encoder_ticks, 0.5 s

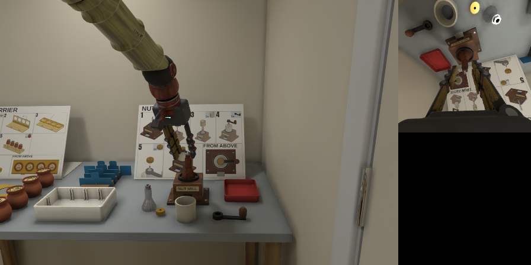R joints 3 9 33 81 -1 31 0, 741 -41 168, 44 -4 -90, 5 100 -2, 40. Torso joints 115. Camera -50 -372 444, 91 32 -25, 33 -94 -2
2085,2149,2423,2965,2037,2402,2049,40,115

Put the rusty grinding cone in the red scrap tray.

2085,2201,2436,2937,2041,2358,2058,12,115
